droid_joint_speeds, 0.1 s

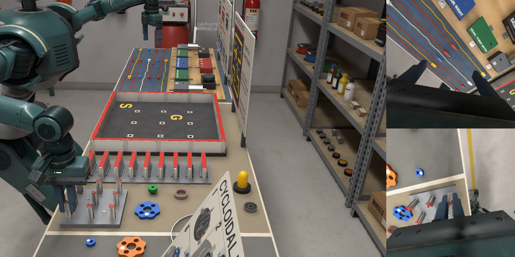R joints 66 107 -78 98 -84 78 -99, 273 -594 900, 1 1 -100, -100 1 -1, 11. L joints 97 80 -77 103 -84 109 -121, 387 433 1036, 0 0 -100, 57 -82 0, 110. Torso joints 358. Base. Camera 532 -1289 1448, 3 89 -45, 100 -2 3

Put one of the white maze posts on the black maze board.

[0.17, 0.05, 0.31, 0.07, 0.02, 0.47, 0.06, 1.00, -0.03, 0.03, -0.02, 0.03, -0.03, -0.06, 0.04, 0.00, 0.017, 0.000, 0.000, 0.00]
